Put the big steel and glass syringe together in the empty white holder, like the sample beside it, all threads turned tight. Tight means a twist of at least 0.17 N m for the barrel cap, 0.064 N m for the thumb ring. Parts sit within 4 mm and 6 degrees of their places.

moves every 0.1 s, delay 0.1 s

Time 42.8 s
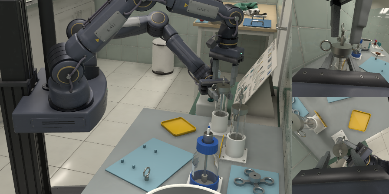C526 R572627553500600500422500563062e497547536 L572641548516500401401500484043e514598651

R499499500500445500500
R499499500500444499500
R498499500500445499500e502503493
R498499500500444500500
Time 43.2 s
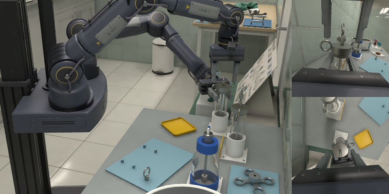C526 R572627552500600500401500488062e498549531 L572641548516500401401500484043e514598651

R499499500499445500500
R499499500500445499500
R499499500500445500500
R499499500500450500500
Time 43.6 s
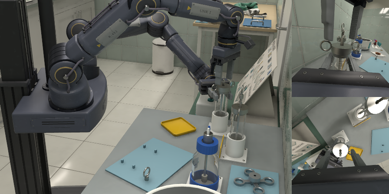C526 R571627552500600500439500420062e499550528 L572641548516500401401500484043e514598651

R499501501500456500500
R499506500500466500500
R499512500500476500500
R498516501500483500500
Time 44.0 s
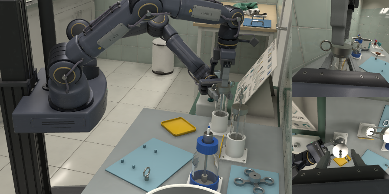C526 R572628552500600500493500400062e500552524 L572641548516500401401500484043e514598651

R498516501500488500500
R499509500500493499500
hold
R499499500
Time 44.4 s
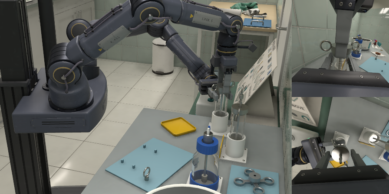C526 R572634552500600500508500400062e501554523 L572641548516500401401500484043e514598651

R499499500500501500478
hold
R499499500500500500500
hold
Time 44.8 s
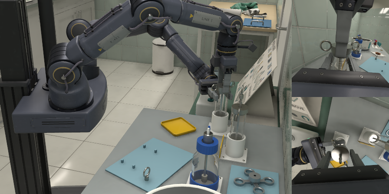C526 R572634552500600500508500400052e501554523 L572641548516500401401500484043e514598651

hold
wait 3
R499499501500514500500
R499499501500529500500
R499500501501542500500
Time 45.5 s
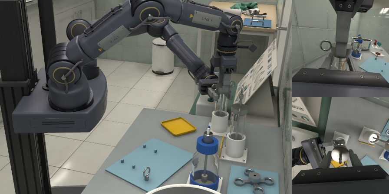C526 R572634552500600500501500400051e501554523 L572641548516500401401500484043e514598651

R499500500501550500500
R499500501500554500500
R499500501500554500500
R499500501500553500500
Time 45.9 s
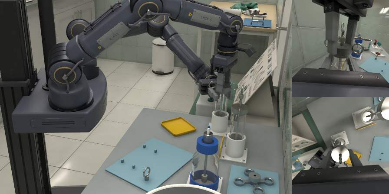C526 R572634552500600500437500422051e500552527 L572641548516500401401500484043e514598651

R499500500501554500500
R499500500500555500500
R499500500500555500500
R499500500500554500500
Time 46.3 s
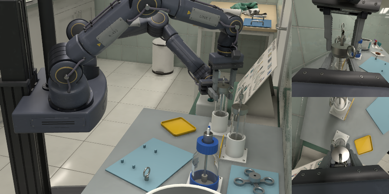C526 R572634552500600500401500489051e500551531 L572641548516500401401500484043e514598651

R499500500500554500500
R499500500500555500500e498498517
R498500500500555500500
R498500500500555500500
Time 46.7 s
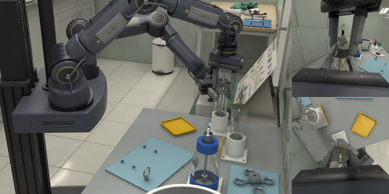C526 R572634552500600500422500562051e499549537 L572641548516500401401500484043e514598651

R499500500500555500500
R499500500500553500500
R499500500500554500500
R498500500500555500500
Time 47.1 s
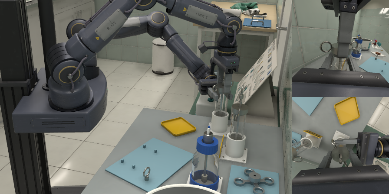C526 R572634552500600500489500599051e498549542 L572641548516500401401500484043e514598651

R499500500500555500500
R499500500500555500500
R499500500500553500500
R498500500500554500500
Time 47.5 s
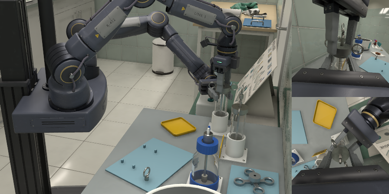C526 R572634552501600500564500577051e497549548 L572641548516500401401500484043e514598651

R499500500500554500500
R499500500500554500500
R499500500500554500500
R499500500500554500500
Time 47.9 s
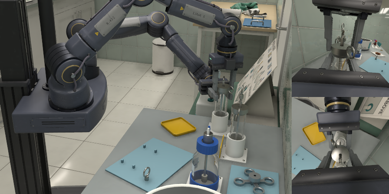C526 R572634552500600500600500510051e497550554 L572641548516500401401500484043e514598651

R499500501500555500500
R499500501500554500500e501508516
R499500500501552500500
R499500500501546500500
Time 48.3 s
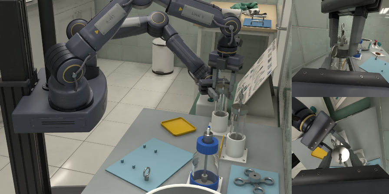C526 R572634552500600500577500436051e497552560 L572641548516500401401500484043e514598651

R499500500500536500511
R499500501500521500500
hold
hold
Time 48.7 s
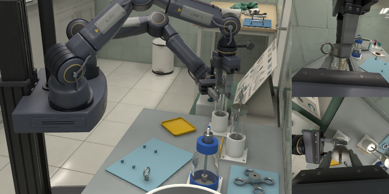C526 R572634552500600500534500406051e496554564 L572641548516500401401500484043e514598651

hold
hold
hold
hold
R498492499500495500500
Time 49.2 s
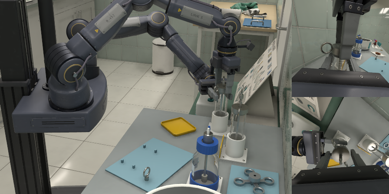C526 R572634553500600500534500406062e497554563 L572641548516500401401500484043e514598651

R498485499500489500500
R499482500500484499500
R499484500500480500500
R499489500500472500500
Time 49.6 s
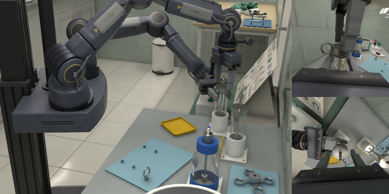C526 R572630552500600500546500411062e495551562 L572641548516500401401500484043e514598651

R499495499500463500500
R499499500500456500500
R499499500500453500500e502499492
R499499500500451499500
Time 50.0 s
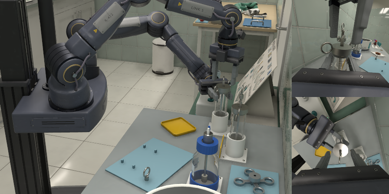C526 R572627553500600500583500445062e495549558 L572641548516500401401500484043e514598651

R498500500500451500500
R498500500500450500500
R499499500500450500500
R499499500500451500500
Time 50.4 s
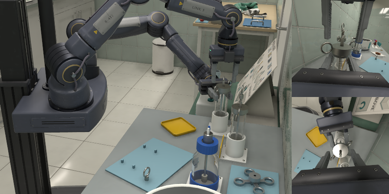C526 R571627552500600500599500514062e495548553 L572641548516500401401500484043e514598651

R499499500500450500500
R499499500500450500500
R499499500500451499500
R499499500500450499500
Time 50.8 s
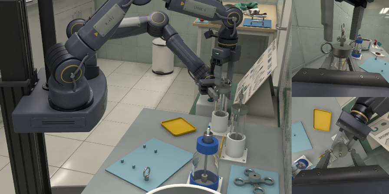C526 R572627553500600500566500576062e496547548 L572641548516500401401500484043e514598651

R498499500500450500500
R498500500500450500500
R499500499500451500500
R499499500500454500500
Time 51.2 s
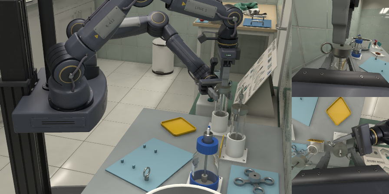C526 R572627553500600500499500600062e496547543 L572641548516500401401500484043e514598651

R499500500500459500500
R499506500500467500500e504504498
R499512500499475500500e505506500
R498516501499483500500e505506500
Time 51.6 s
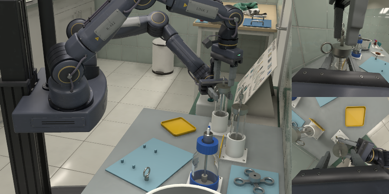C526 R572628552500600501443500582062e497547539 L572641548516500401401500484043e514598651

R499515500500488499500
R499509500501494499500
R499503500500498500500
hold
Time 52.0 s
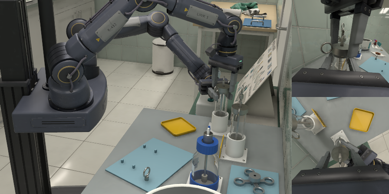C526 R572634552501600500429500570062e498549538 L572641548516500401401500484043e514598651

R499499500500500500478
hold
hold
hold
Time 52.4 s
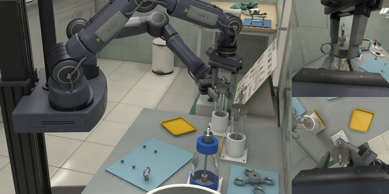C526 R572634552500600500429500570062e498549538 L572641548516500401401500484043e514598651

hold
hold
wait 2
R499499500500514500500
R499499500500529500500
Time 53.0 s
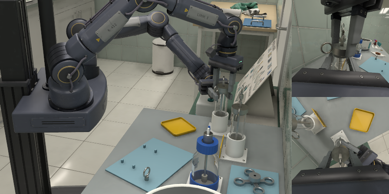C526 R572634552500600500429500570051e498549538 L572641548516500401401500484043e514598651

R499499500500543500500
R498499500500551500500
R498499501500556500500
R498499501500557500500
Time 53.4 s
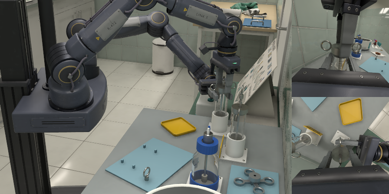C526 R572634552500600500477500597051e498549542 L572641548516500401401500484043e514598651

R499499501500557500500
R499499500500557500500
R499499500501556500500
R498499500501556500500
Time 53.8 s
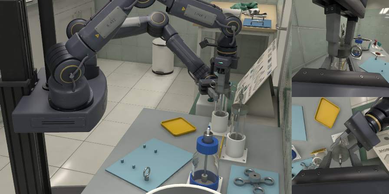C526 R572634552500600500556500583051e497549548 L572641548516500401401500484043e514598651

R499499501500557500500e500506518
R499499501500556500500
R499499501500556500500
R499499500500557500500
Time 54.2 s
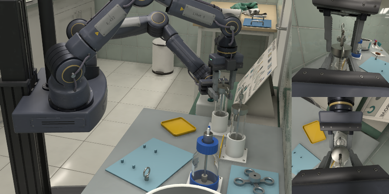C526 R572634552500600500599500515051e497550555 L572641548516500401401500484043e514598651

R498499500500557500500
R498499500500556500500
R499499500500556500500
R499499500500555500500 L499499500
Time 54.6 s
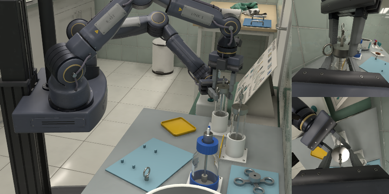C526 R572634552500600500578500438051e496552560 L572641548516500401401500484043e514598651

R499499500500548500500
R499499500500538500511e502509512
R499499500500522500500
hold
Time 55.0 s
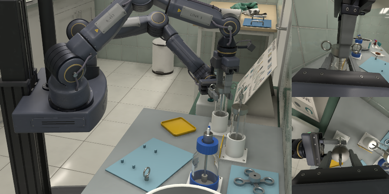C526 R572635552500600500521500402051e497555565 L572641548516500401401500484043e514598651

hold
hold
hold
hold
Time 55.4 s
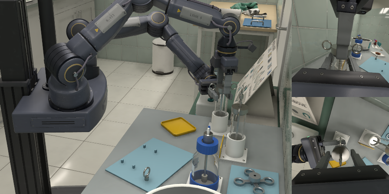C526 R572634553500600500515500401062e496555566 L572641548516500401401500484043e514598651

hold
R498493500500495500500
R498486500500489500500
R499482500500484500500
R499484500500480500500
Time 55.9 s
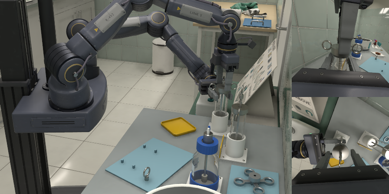C526 R571631553500600500525500403062e496554565 L572641548516500401401500484043e514598651

R499489500500471500500
R499495499500462500500
R499499500500454500500
R499500500500448500500
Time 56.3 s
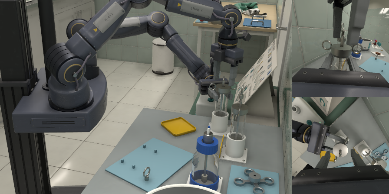C526 R572628552500600500565500424062e495551562 L572641548516500401401500484043e514598651

R498499500500445500500
R498499500500443500500
R499499500500444500500
R499500500500444500500
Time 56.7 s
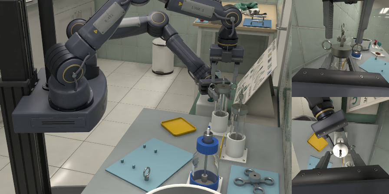C526 R571628553500600500600500493062e495549556 L572641548516500401401500484043e514598651

R499499500500444500500
R499499500500445500500e502500489
R499499499500444500500
R499499500500443500500
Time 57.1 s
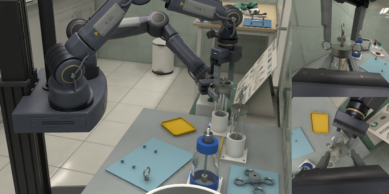C526 R572628552500600500573500568062e495548551 L572641548516500401401500484043e514598651

R499499500500445500500
R499499500500445500500
R498499500500444500500
R498500500500445500500
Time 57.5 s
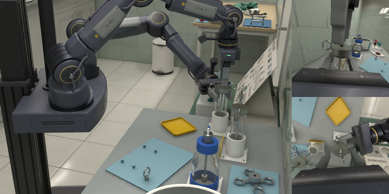C526 R572627552500600500502500600062e496547545 L572641548516500401401500484043e514598651

R499500500500444500500
R499499500500445500500
R499498500500444500500e503503491
R498499500500443500500
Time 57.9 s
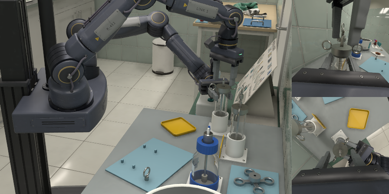C526 R572627552500600500429500570062e497547539 L572641548516500401401500484043e514598651

R499500500500444500500
R499500500500444500500
R499499500500445499500
R498499500500443499500
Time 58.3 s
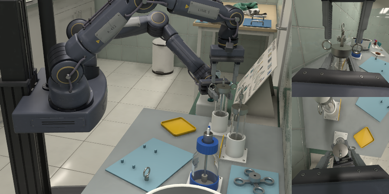C526 R572628552500600500400500496062e498548534 L572641548516500401401500484043e514598651

R498499500500444500500
R499499500500445500500
R499499500500450500500
R499500500500457500500
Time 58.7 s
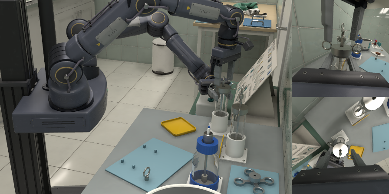C526 R572628552500600500433500426062e498550529 L572641548516500401401500484043e514598651

R499506501500466500500
R499513500500476499500
R499516500500483499500
R499515500500488500500
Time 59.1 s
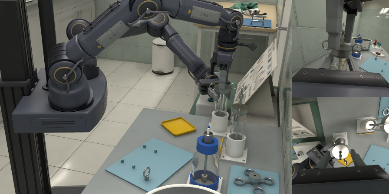C526 R572631552500600500472500404062e500551526 L572641548516500401401500484043e514598651

R499509500500493500500
hold
hold
R499499501500501500478
hold
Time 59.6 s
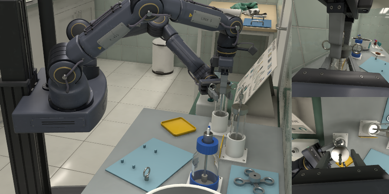C526 R572635552500600500480500402062e501553526 L572641548516500401401500484043e514598651

hold
hold
hold
hold
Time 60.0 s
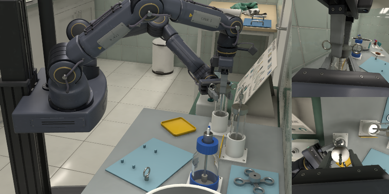C526 R572635552500600500480500402051e501553526 L572641548516500401401500484043e514598651

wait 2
R499499500500514500500
R499499500500529500500
R499499500500542500500
R499499500500550500500e499497513
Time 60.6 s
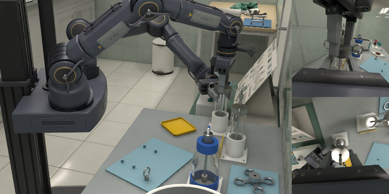C526 R572635552500600500453500412051e501553527 L572641548516500401401500484043e514598651

R499499500500553500500
R498499500500555500500
R498499500500555500500
R499499500500556500500
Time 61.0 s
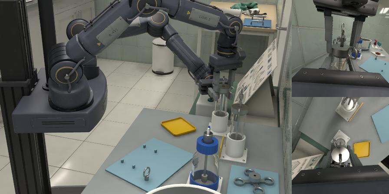C526 R572635552500600500405500470051e500551532 L572641548516500401401500484043e514598651

R499499500500555500500
R499499500500556500500
R499499500500555500500
R499499500500555500500
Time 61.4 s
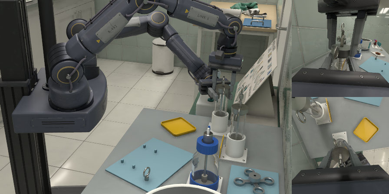C526 R572635552500600500412500547051e499549536 L572641548516500401401500484043e514598651

R499499500500555500500e499500517
R498499500500555500500
R498499501500555500500
R499499501500556500500
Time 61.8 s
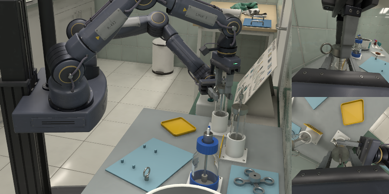C526 R572635552501600500471500596051e498549543 L572641548516500401401500484043e514598651

R499499500500556500500
R499499500501554500500
R498499500501555500500
R499499500500556500500
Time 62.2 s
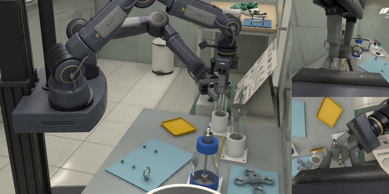C526 R572635552500600500549500587051e497549548 L572641548516500401401500484043e514598651

R499499501500554500500
R499499500500554500500
R499499500500554500500e500506517
R499499500500555500500
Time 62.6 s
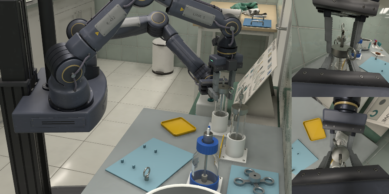C526 R572635552500600500597500525051e497550554 L572641548516500401401500484043e514598651

R498499500500549500500
R498499500500544500500
R499499500500536500500
R499499500500530500500
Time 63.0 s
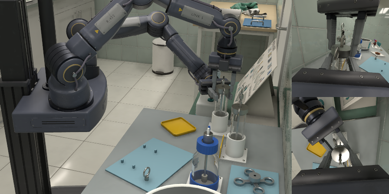C526 R572635552500600500591500459051e497552560 L572641548515500401401500485043e514598651

R499499500500523500500
R499499500500518500500
R499499499500513500500
R499499499500509499500
